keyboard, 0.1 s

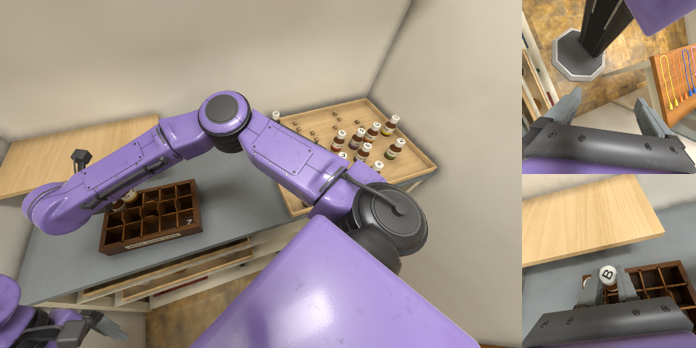R -396 488 303, -19 71 68, 96 0 27, 28. L -275 475 -75, 35 86 -37, -18 -32 -93, 94. Base. Head -44 55. Camera 640, 0 82 57, 100 0 0

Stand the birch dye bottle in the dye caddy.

R> f2 x27
